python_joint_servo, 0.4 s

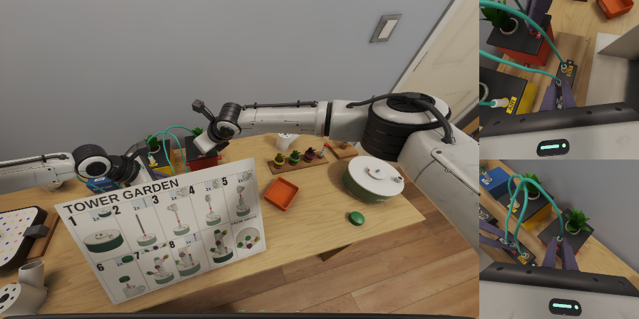R joints 87 3 -105 71 73 -40 29, 594 137 134, 42 45 -79, 76 -65 3, 12. L joints 79 65 -105 108 81 -36 -8, 485 220 72, 34 -41 -85, -78 -62 -1, 12. Torso joints 394. Base. Head 0 49. Camera 146 0 581, 66 0 -75, 0 -100 0
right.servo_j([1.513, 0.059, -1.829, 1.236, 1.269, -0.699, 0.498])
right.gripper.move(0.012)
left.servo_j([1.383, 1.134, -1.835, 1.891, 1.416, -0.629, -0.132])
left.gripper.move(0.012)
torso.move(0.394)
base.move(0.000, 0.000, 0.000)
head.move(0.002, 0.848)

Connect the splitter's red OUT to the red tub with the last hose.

right.servo_j([1.503, 0.052, -1.832, 1.218, 1.280, -0.701, 0.480])
right.gripper.move(0.000)
left.servo_j([1.374, 1.120, -1.840, 1.877, 1.412, -0.630, -0.129])
left.gripper.move(0.000)
torso.move(0.393)
